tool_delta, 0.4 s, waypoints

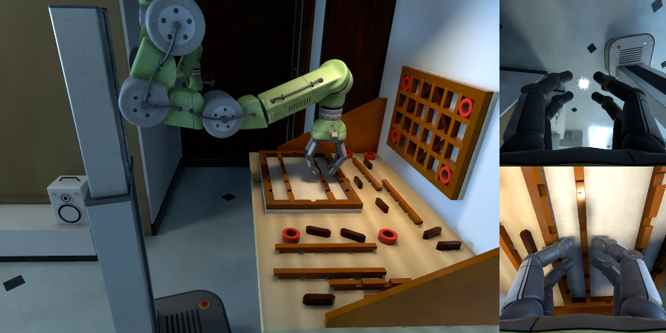R 217 395 830, 0 100 0, -100 0 2, 25, tips 18 -20 147, 18 21 147, -18 21 147, -18 -21 147. L -234 389 1401, 1 100 0, 11 0 -99, 30, tips 18 23 147, 18 -23 147, -18 -23 147, -18 23 147. Base. Camera 445, 1 43 90, 100 -1 0

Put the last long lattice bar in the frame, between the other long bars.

R572482494500500532490t500506498i500491498m500491498r500509498 L500500500500500500499t500500500i500500500m500500500r500500500
